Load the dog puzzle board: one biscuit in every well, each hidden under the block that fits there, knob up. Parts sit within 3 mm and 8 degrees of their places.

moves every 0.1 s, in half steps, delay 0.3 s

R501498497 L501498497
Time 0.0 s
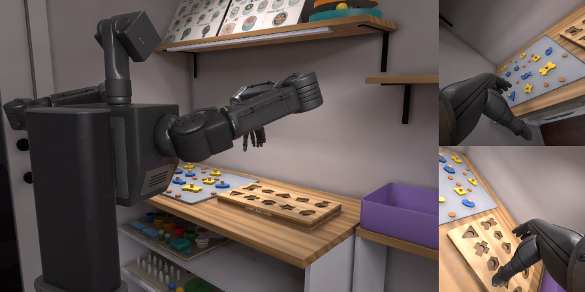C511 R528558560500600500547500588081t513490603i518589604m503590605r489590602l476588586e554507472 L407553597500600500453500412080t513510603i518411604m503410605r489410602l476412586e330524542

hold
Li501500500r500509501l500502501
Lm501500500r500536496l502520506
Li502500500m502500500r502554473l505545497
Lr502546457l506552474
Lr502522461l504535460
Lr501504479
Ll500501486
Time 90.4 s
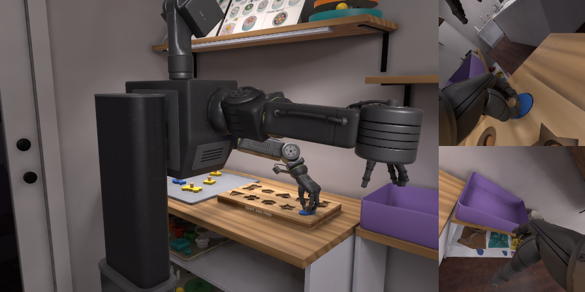C511 R607567468500600500597500524081t513490603i518589604m503590605r489590602l476588586e569521387 L576608533500600500439500579009t511473604i519452605m505451605r491464547l482465543e493546564

Lt499500500i501500500m500501500
Lt500501500i501499500m500499500
Lt500502500i500498500m500498500
Lt500502500i500498500m500497500
Lt500503500i500497500m500497500
Li500497500m500497500
Lt501502500i500496500m500497500r500500503l500501503
Li500496500r500501503
Lr500502506l501502505
L497488500t501504500i500495500m500495500r500501503l500500503
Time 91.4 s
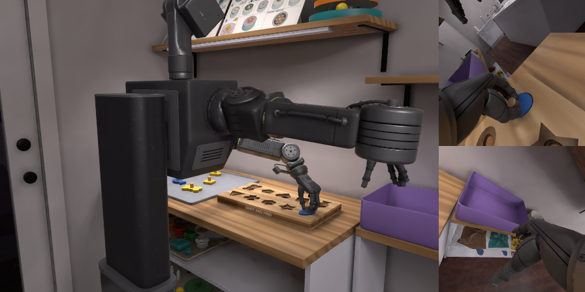C511 R607567468500600500597500524081t513490603i518589604m503590605r489590602l476588586e569521387 L576609533500600500439500579017t511477604i520448605m505447605r491464547l482465543e493547564

L497470500r500500503
L487454513500494500500r500500502l500500501
L471444535500482500500i500498500l500500501
L445450566500466500500r500500502e429460579
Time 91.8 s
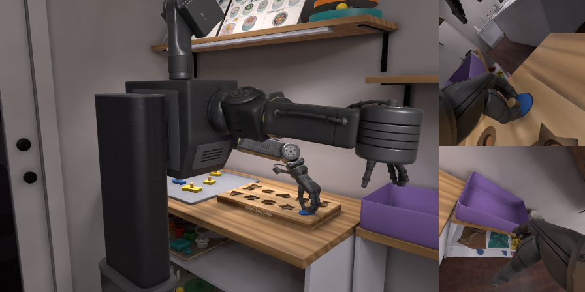C511 R607567468500600500597500524081t513490603i518589604m503590605r489590602l476588586e569521387 L576608533500600500439500579022t512478604i520443605m505444605r491466552l482467547e493546564

L423466599500448500500l501500501
L403484623500436500500r500500501
L392494636500428500500
L387498643498424499500l500500501
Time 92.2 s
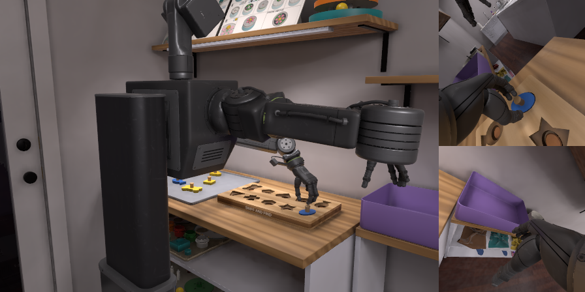C511 R608567468499600501597500524081t513490603i518589604m503590605r489590602l476588586e569521387 L573601538500600500433500574029t513481604i520440605m505440605r491466554l481466548e488542572

L384498646498422499500
L383498647497422500500l500501501e362478538
L383500647499422502500
L382500649499420502500
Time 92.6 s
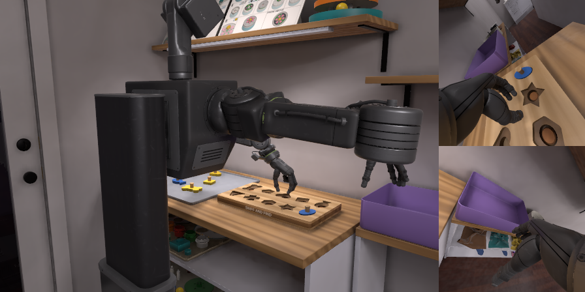C511 R607567469500600500597500524081t513490603i518589604m503590605r489590602l476588586e569522387 L557599559500600501410500544029t513481604i520440605m505440605r491466555l482467549e466537586

L382500649500420500500
L383498650502420501500
L383498650502420501500e409486494
L385500648502420501500
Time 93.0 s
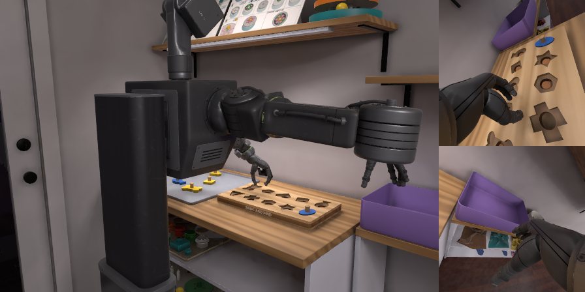C511 R607567468500600501597500524081t513490603i518589604m503590605r489590602l476588586e569521387 L539599583500600500400500501029t513481604i520440605m505440605r491466555l482467550e444534591

L385498648500420500500
L385498648500422500500
L383498650500422500500
L387500645502424501500e474490494
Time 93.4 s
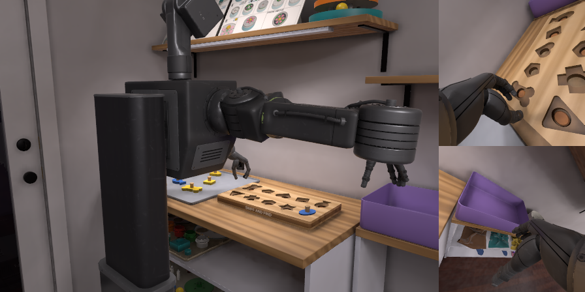C511 R607567468500600500597500524081t513490603i518589604m503590605r489590602l476588586e569522387 L520599608500600500410500457029t513481604i520440605m505440605r491466555l482467550e427532591

L393500638502426501500
L408508621502436501500
L424524598502446501500
L447536567502462501500
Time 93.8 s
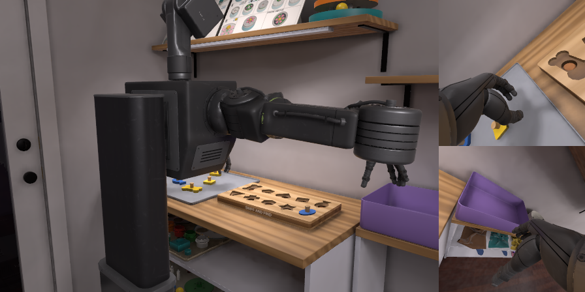C511 R607567468500600500597500524081t513490603i518589604m503590605r489590602l476588586e569522387 L501599632501600499436500423029t513481604i520440605m505440605r491466555l482467550e419531589

L470542540502478501500
L489536517
L496522505
hold
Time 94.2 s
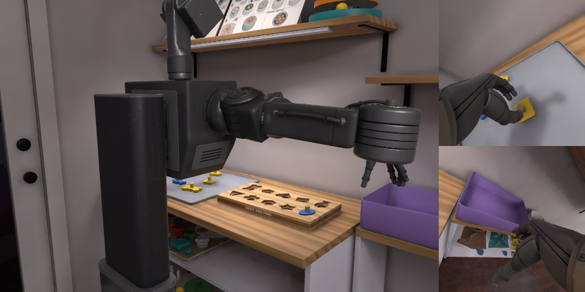C511 R607567469500600500597500524081t513490603i518589604m503590605r489590602l476588586e569522387 L488602650500600500464500407029t513481604i520440605m505440605r491466555l482467550e419532589

hold
hold
hold
hold
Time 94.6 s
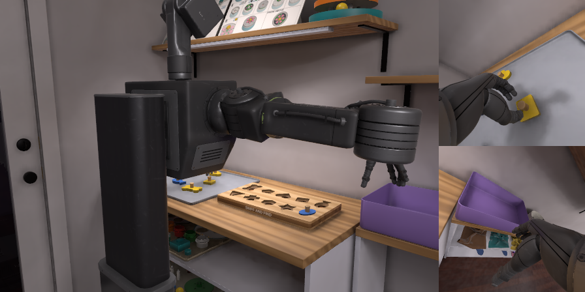C511 R607567469500600500597500524081t513490603i518589604m503590605r489590602l476588586e569522387 L486606652500600500468500405029t513481604i520440605m505440605r491466555l482467550e421534589

L501500498
L503500497
hold
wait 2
L498498499
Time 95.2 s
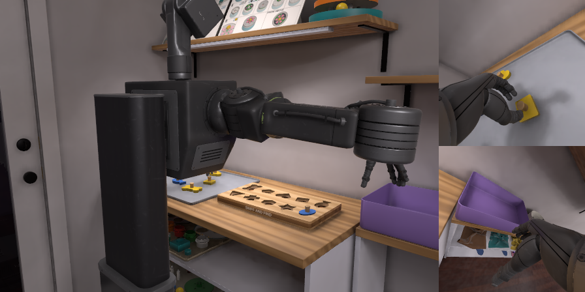C511 R607567469500600500597500524081t513490603i518589604m503590605r489590602l476588586e569522387 L487607652500600500468500405029t513481604i520440605m505440605r491466555l482467550e422534589

hold
L498500499
L498514499
L498528499t500497500i500502500m500502500
L498536499t500492500i500508500m500507500
L498536499t500489500i500511500m500511500
L500524497t500498500i500501500m500501500
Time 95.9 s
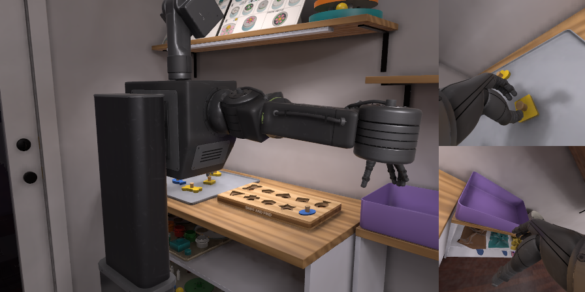C511 R607567468500600500597500524081t513490603i518589604m503590605r489590602l476588586e569522387 L487608652500600500468500405029t513481604i520440605m505440605r491466555l482467550e422534589

L498512499t501493498i499503499m500503499r500500499l500500499
Lt500497500i500504500m500503500r500500501
Lt500498500i500502500m500502500r500500501
Lt500495498i499503499m500502499r500500499
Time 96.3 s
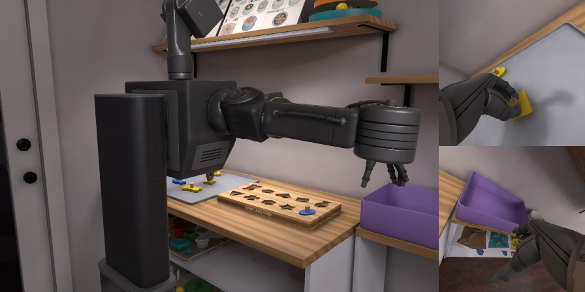C511 R607567469500600500597500524081t513490603i518589604m503590605r489590602l476588586e569522387 L487613652500600500468500405014t513474604i520447605m505447605r491466555l482467550e424537589

Lt501490496i499504498m500503498r500500497l501500498
Lt501490496
Li499505499m500504499r500500498l501499498
L498488499t501492498r500500498l501499498
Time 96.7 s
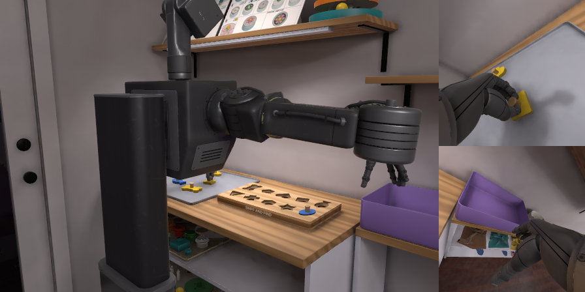C511 R607567468500600500597500524081t513490603i518589604m503590605r489590602l476588586e569522387 L487613652500600500468500405011t513472604i520448605m505448604r492466555l482467549e424537589

L498472499r500500498
L504448493500502500500r500500498l500500498
L513424485500506500500r500500498l500500498
L539420462500518500500e486464504
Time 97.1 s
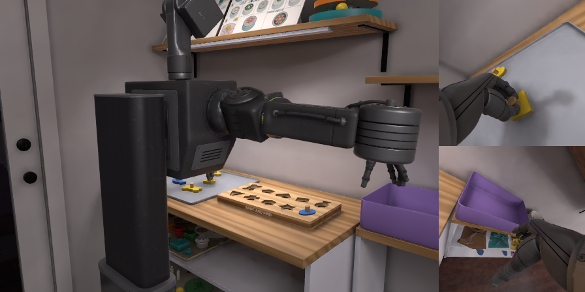C511 R607567469500600500597500524081t513490603i518589604m503590605r489590602l476588586e569522387 L487613652500600500468500405009t513470603i520448605m505449605r492466552l483467547e424537589

L571434434500532500500r500500498l500500498
L601458407500546500500
L618478390500554500500
L630490381498558499500r500499499l500499499
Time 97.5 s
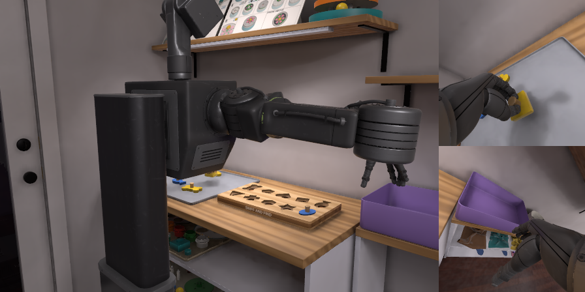C511 R607567469500600500597500524081t513490603i518589604m503590605r489590602l476588586e569522387 L490602649500600500463500407009t513471604i520448605m505449605r492466550l482467545e421533589

L632496378498560499500e562508510
L635498375498562499500e575506510
L633498374500562500500
L633498374500562500500r500499499l500499500
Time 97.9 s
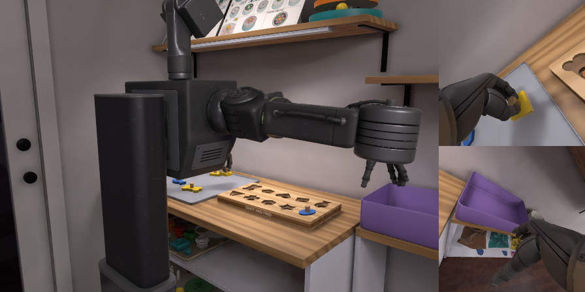C511 R607567469500600500597500524081t513490603i518589604m503590605r489590602l476588586e569522387 L509598631500600500438500422009t513471604i520448605m505449605r492466548l482466543e424532590

L632498376498560499500
L633498377498560499500
L633498377498560499500e616510485
L633498377498562499500e626504477
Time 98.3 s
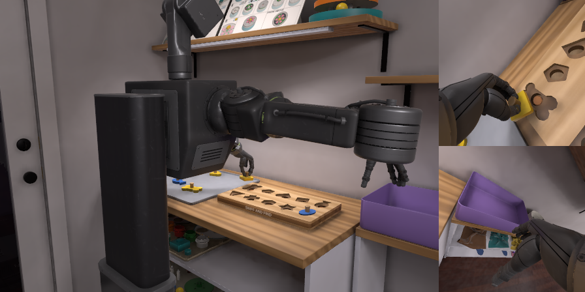C511 R607567468500600500597500524081t513490603i518589604m503590605r489590602l476588586e569521387 L531598611499600501415500448009t513471604i520448605m505449605r492465548l482465543e437534591

L632498376501562498500e629504467
L629498379501560498500e631508455
L621498385501556498500e626510446
L607500399498548499500
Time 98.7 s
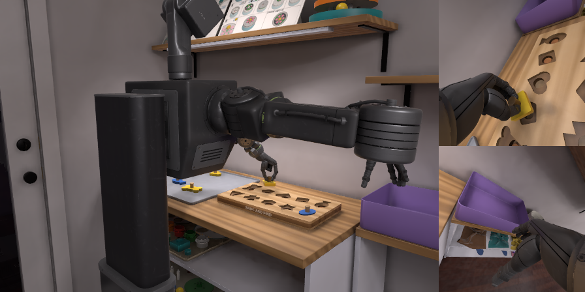C511 R607567468500600500597500524081t513490603i518589604m503590605r489590602l476588586e569521387 L554598592499600500402499480009t513471604i520448605m505449605r492464547l482465543e456536590

L589506415498540499500
L563516440498530499500
L535526464
L513530485
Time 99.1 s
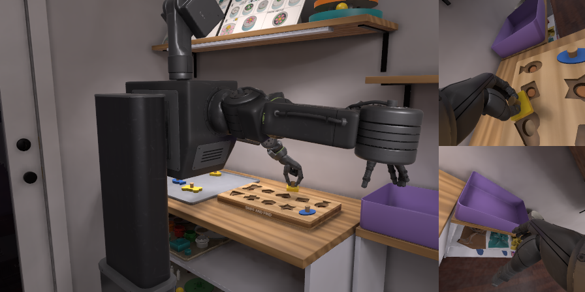C511 R608567468500600500597500524081t513490603i518589604m503590605r489590602l476588586e569522387 L574599573499600500401499511009t513471604i520448605m505449605r492464547l482465543e476537582

L501524496
L497516500
L496508502501500498500
L497504500
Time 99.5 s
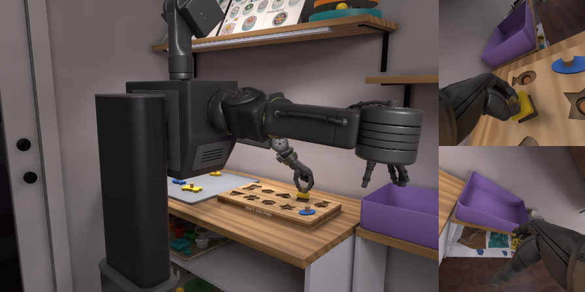C511 R608567468500600500597500524081t513490603i518589604m503590605r489590602l476588586e569522387 L580603567499600500402499521009t513471604i520448605m505449605r492464547l482465543e485540574

hold
hold
hold
hold
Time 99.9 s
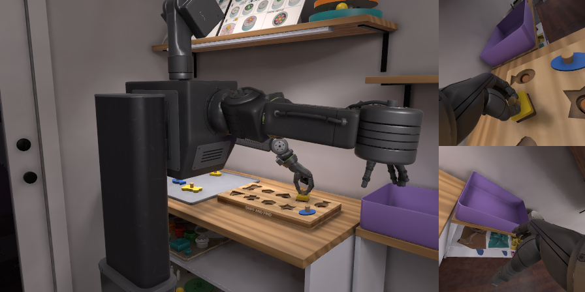C511 R607567468500600500597500524081t513490603i518589604m503590605r489590602l476588586e569522387 L580605567500600500402500521009t513471604i520448605m505449605r492464547l482465543e486542574

hold
L494498501
hold
L494496501
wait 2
L496498499
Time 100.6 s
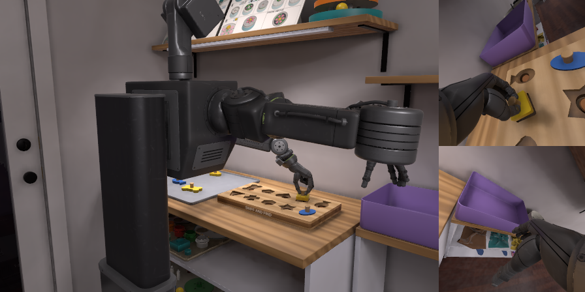C511 R607567468500600500597500524081t513490603i518589604m503590605r489590602l476588586e569522387 L580605568500600500402500521009t513471604i520448605m505449605r492464547l482465543e485542574

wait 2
L497500500500504500500
L497504500500508500500
L497506500
L496510499
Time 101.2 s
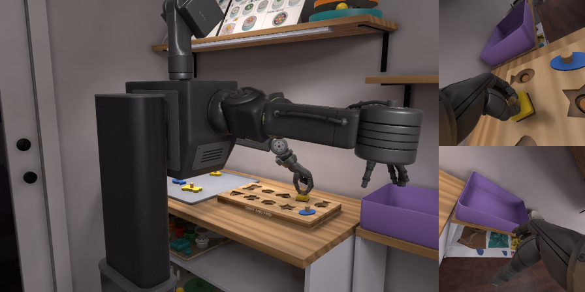C511 R607567468500600500597500524081t513490603i518589604m503590605r489590602l476588586e569522387 L580604568500600500402500521009t513471604i520448605m505449605r492464547l482465543e485542574

L496512499t500492498i499506498
L496512499
L497512500
L497510500
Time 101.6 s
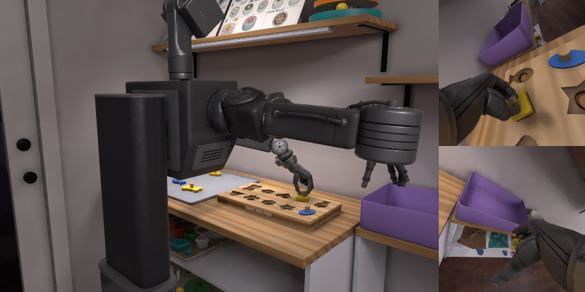C511 R608567468500600500597500524081t513490603i518589604m503590605r489590602l476588586e569522387 L580606568500600500403500524009t513471604i520448605m505449605r492464547l482465543e486543573

hold
hold
hold
Lt500494498i500504499m500503499
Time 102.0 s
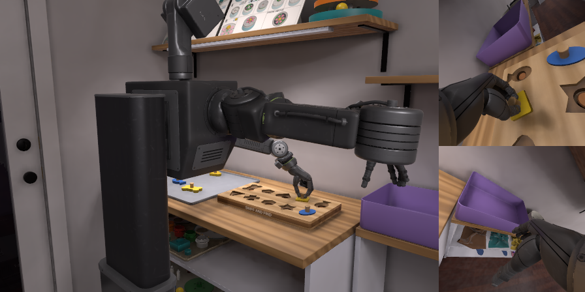C511 R607567468500600500597500524081t513490603i518589604m503590605r489590602l476588586e569522387 L580608568500600500403500524009t513471604i520449605m505449605r492464547l482465543e486544572

Lt500498500i500501500m500501500
Lt500501500i500499500m500499500
Lt500501500i500499500
L496500499t500502500i500498500m500498500
Lt500502500i500497500m500497500
Lt500503500m500496500
Lt500503500m500498500r500500501l500501501
Lt500503500r500501504l500500502
L498498499i500499500r500501503l500501503
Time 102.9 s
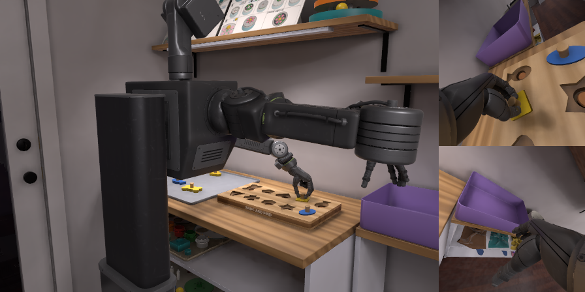C511 R607567468500600500597500524081t513490603i518589604m503590605r489590602l476588586e569522387 L580608568500600500403500524014t512473604i520446605m505447605r492464547l482465543e486544572

L498494499t500503500i500498500m500498500r500501505l501502504
L497478500t500505500i500495500m500495500r500501504l501502504
L492460504i500496500r500501504l500500503
L472448521l500500502e472468534
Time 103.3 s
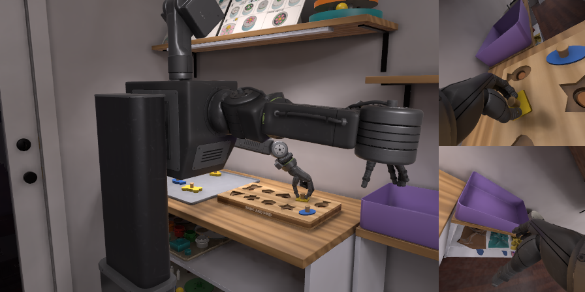C511 R607567468500600500597500524081t513490603i518589604m503590605r489590602l476588586e569522387 L580608568500600500403500524019t512476604i520445605m505444605r492465550l481465545e486544572

L447446542500498500500r500500502
L411460569500496500500l501501501
L383478590
L361490605498494499500l500500501e369490560
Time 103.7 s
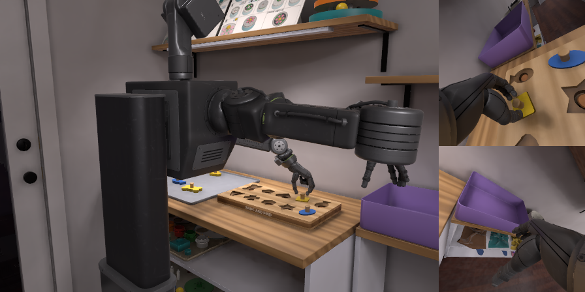C511 R608567468500600500597500524081t513490603i518589604m503590605r489590602l476588586e569522387 L579604568500600500403500524028t512481604i520440605m505440605r492466554l482467549e484542575

L346496611e358490551
L337498609499494502500e355488540
L332500605499494502500e355490528
L329500602499494502500e357488516
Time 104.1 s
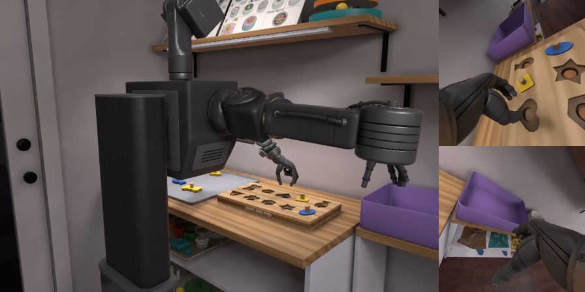C511 R607567468500600500597500524081t513490603i518589604m503590605r489590602l476588586e569522387 L563599581500600501402500522029t512481604i520440605m505440605r492466556l482467550e468539585

L327500598499494502500
L326500594
L324500590500494500500
L320500585
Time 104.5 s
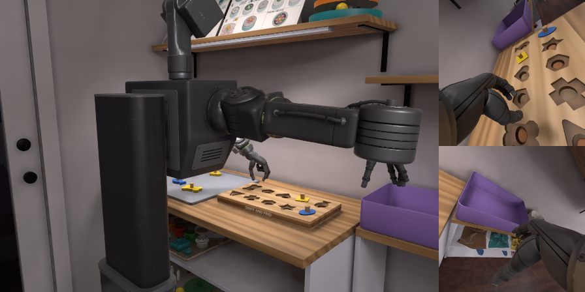C511 R607567468500600500597500524081t513490603i518589604m503590605r489590602l476588586e569522387 L537599599500600500402500519029t512481604i520440605m505440605r492466556l482467550e444536591

L319500581500494500500
L315500575500494503500
L315500570500494503500e409468469
L314500564499494502500e420466468
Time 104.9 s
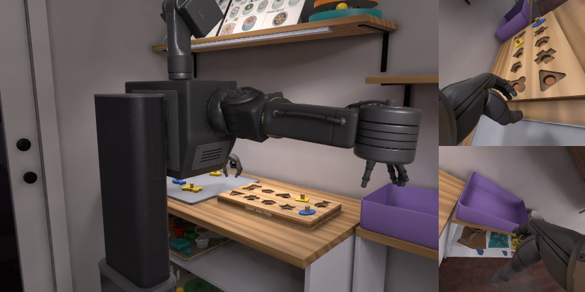C511 R607567468500600500597500524081t513490603i518589604m503590605r489590602l476588586e569522387 L509599614501600500401501516029t512481604i520440605m505440605r492466556l482467550e422534589

L314498561500494500500
L313498556500494500500
L313498550502494501500
L321498544
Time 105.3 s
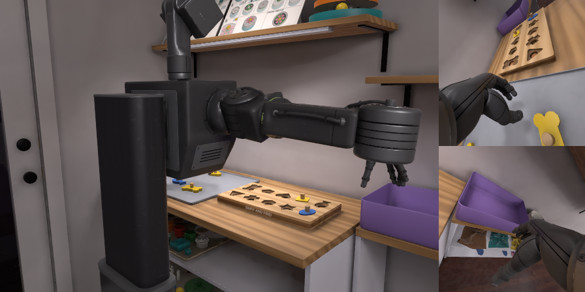C511 R607567469500600500597500524081t513490603i518589604m503590605r489590602l476588586e569522387 L479599626500600500401500512029t512481604i520440605m505440605r492466556l482467550e406530584

L334502537500496500500
L360514527500496500500
L390530520
L430540512500498503500
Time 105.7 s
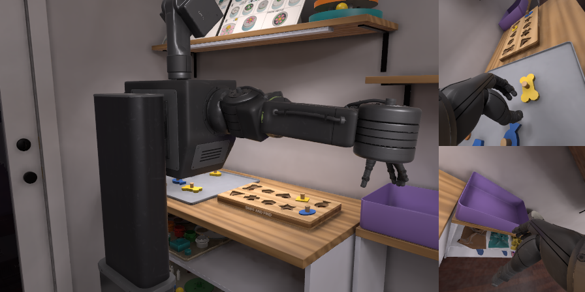C511 R607567469500600500597500524081t513490603i518589604m503590605r489590602l476588586e569521387 L449599635500600500400500509029t512481604i520440605m505440605r492466556l482467550e396526579

L464542506
L487530500
hold
hold
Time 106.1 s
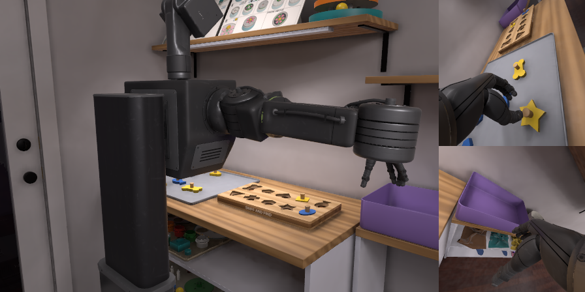C511 R607567469500600500597500524081t513490603i518589604m503590605r489590602l476588586e569521388 L429603639501600500400501507029t512481604i520440605m505440605r492466556l482467550e396527578

L500500497
hold
hold
L500514500
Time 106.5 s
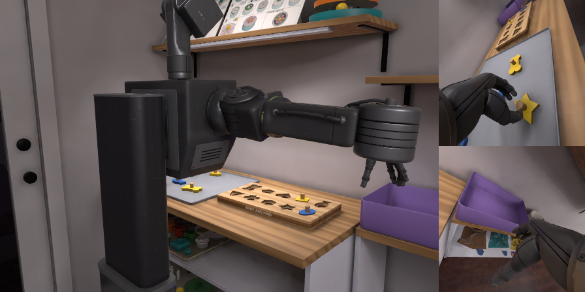C511 R607567469500600500597500524081t513490603i518589604m503590605r489590602l476588586e569521388 L428607639500600500400500507029t512481604i520440605m505440605r492466556l482467550e397529579

L501528498t501497500i500503500m500502500
L501538498t501492500i500508500m500508500
L498536499t500489500i500511500m500511500
L500524497t500498500i500501500m500501500
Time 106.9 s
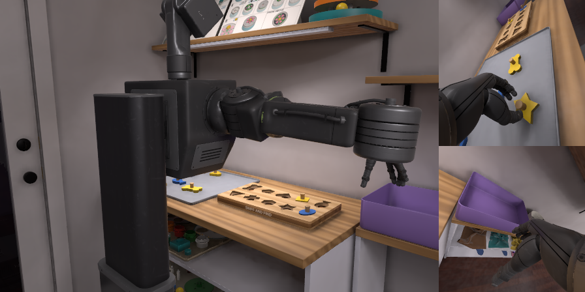C511 R607567469500600500597500524081t513490603i518589604m503590605r489590602l476588586e569521388 L428608639500600500400500507029t512481604i520440605m505440605r492466556l482467550e398529579

Lt500494498i499503499m500502499r500500499l500500499
Lt500501500i500503500m500504500
Lt500497500i500504500m500503500
Lt501494499i500504499m500503499r500500499
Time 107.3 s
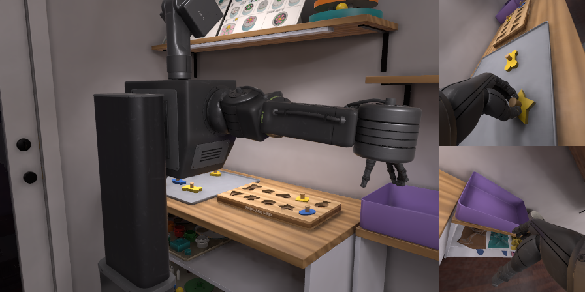C511 R607567469500600500597500524081t513490603i518589604m503590605r489590602l476588586e569521388 L428613639500600500400500507014t513474604i520447605m505446605r492466556l482467550e400533580

L498500499t501487496i499504498m500503498r500500497l501500498
Lt501488496
Li499506498m500505498
Lr500500498l501500498
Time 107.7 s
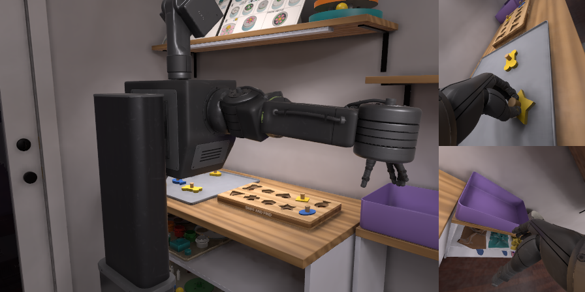C511 R607567469500600500597500524081t513490603i518589604m503590605r489590602l476588586e569521387 L428613639500600500400500507010t513472604i520450605m505449605r492466555l482467549e400534580

Lr500500498
Lr500500498l500500498
L503498497
Lr499500498l500500498
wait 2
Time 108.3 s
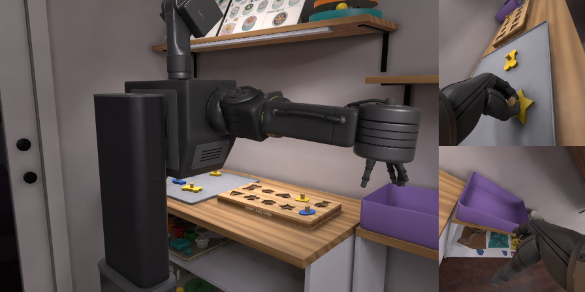C511 R607567469500600500597500524081t513490603i518589604m503590605r489590602l476588586e569521387 L428613639500600500400500507009t513471604i520450605m505449605r492466550l483467546e401534580

L500480497r500499499l500499499
L500458497
L509426495
L527406489500502500500
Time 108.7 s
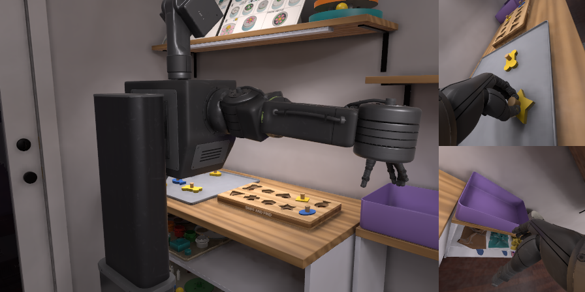C511 R607567469500600500597500524081t513490603i518589604m503590605r489590602l476588586e569521387 L428613639500600500400500507009t513471604i520450605m505449605r492467549l482467544e400534580

L566402474500506500500t502490497r500499499l500499499
L607416459500508500500
L644444443498510499500
L667468431500512497500
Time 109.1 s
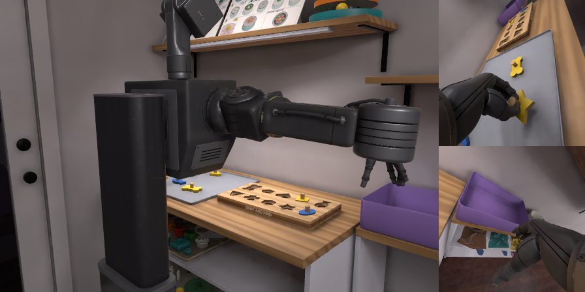C511 R607567469500600500597500524081t513490603i518589604m503590605r489590602l476588586e569521388 L430602638499600500400499508009t513471604i520450605m505449605r492466548l482466544e396528578

L677486421500514497500
L678494414500514497500e538518526
L676496407500512497500
L674496403500512497500
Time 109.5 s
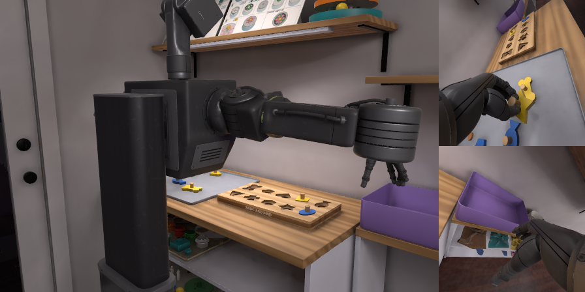C511 R607567469500600500597500524081t513490603i518589604m503590605r489590602l476588586e569521388 L453593630499600500401499513009t513471604i520450605m505449604r492465547l482465543e394523577

L671496398500512500500
L669498393500514500500
L666498388501514498500
L661498384500512497500e607532534
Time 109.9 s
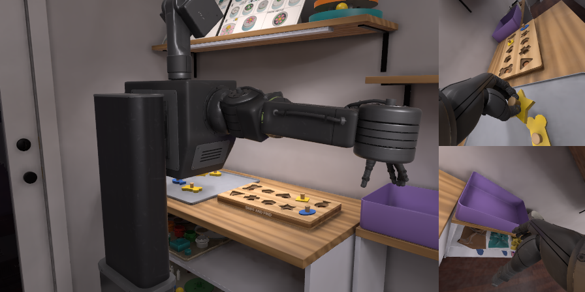C511 R607567469500600500597500524081t513490603i518589604m503590605r489590602l476588586e569521388 L482593615500600500402500520009t513471604i520450605m505449604r492465547l482465543e401526581

L657498380500512497500e618528530
L655496376500512497500
L651496371500514497500
L647498367500512500500
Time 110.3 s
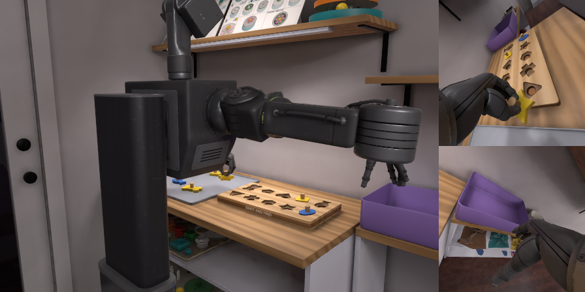C511 R607567469500600500597500524081t513490603i518589604m503590605r489590602l476588586e569521387 L509593597499600500404499528009t513471604i520450605m505449604r492465547l482465543e415533587

L642498363500512500500e649526493
L636500361500512500500e653522482
L627500363500512497500e646518471
L612508372500512497500
